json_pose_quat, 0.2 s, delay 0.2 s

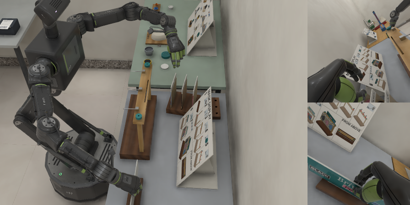R 576 -521 86, -2 14 -99, 99 17 0, 0, tips 15 39 124, 24 53 125, 7 53 125, -10 40 64, -21 39 58. L 621 101 312, 17 -30 -94, -47 81 -35, 28, tips 15 -25 124, 24 -68 125, 6 -68 125, -10 -40 66, -21 -39 59. Base. Camera 943 -1341 1508, -21 68 -71, 96 26 -4
{"right": {"position": [0.576, -0.521, 0.086], "rotation": [0.052, -0.643, -0.762, -0.046], "gripper": 0.000, "thumb": [0.015, 0.039, 0.124], "index": [0.024, 0.053, 0.125], "middle": [0.007, 0.053, 0.125], "ring": [-0.010, 0.040, 0.064], "little": [-0.021, 0.039, 0.058]}, "left": {"position": [0.621, 0.101, 0.312], "rotation": [0.046, -0.256, 0.951, -0.169], "gripper": 0.028, "thumb": [0.015, -0.025, 0.124], "index": [0.024, -0.068, 0.125], "middle": [0.006, -0.068, 0.125], "ring": [-0.010, -0.040, 0.066], "little": [-0.021, -0.039, 0.059]}, "base": [0.000, 0.000, 0.000]}

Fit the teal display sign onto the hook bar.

{"right": {"position": [0.576, -0.522, 0.101], "thumb": [0.016, 0.052, 0.119], "index": [0.022, 0.045, 0.122], "middle": [0.005, 0.045, 0.121], "ring": [-0.010, 0.040, 0.061], "little": [-0.020, 0.039, 0.055]}}
